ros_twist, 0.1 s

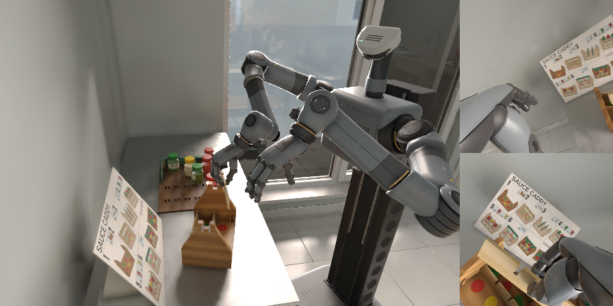R 576 -73 262, 1 0 -100, 96 -27 1, 1, tips 17 38 123, 24 56 125, 6 55 125, -13 42 57. L 568 188 398, 0 0 -100, -100 0 0, 96, tips 17 13 122, 29 -106 123, 6 -107 125, -18 -107 121. Camera 947 724 811, -39 -80 -45, -90 43 2

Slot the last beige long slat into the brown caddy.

right_twist: {linear: {x: -0.022, y: 0.044, z: -0.111}, angular: {x: 0.00, y: 0.00, z: 0.00}}
right_gripper: {position: 0.000}
right_thumb: {thumb_x: 0.000, thumb_y: 0.000, thumb_z: 0.000}
right_index: {index_x: 0.000, index_y: 0.000, index_z: 0.000}
right_middle: {middle_x: 0.000, middle_y: 0.000, middle_z: 0.000}
right_ring: {ring_x: 0.000, ring_y: 0.000, ring_z: 0.000}
left_twist: {linear: {x: 0.000, y: 0.000, z: 0.000}, angular: {x: 0.00, y: 0.00, z: 0.00}}
left_gripper: {position: 0.096}
left_thumb: {thumb_x: 0.000, thumb_y: 0.000, thumb_z: 0.000}
left_index: {index_x: 0.000, index_y: 0.000, index_z: 0.000}
left_middle: {middle_x: 0.000, middle_y: 0.000, middle_z: 0.000}
left_ring: {ring_x: 0.000, ring_y: 0.000, ring_z: 0.000}
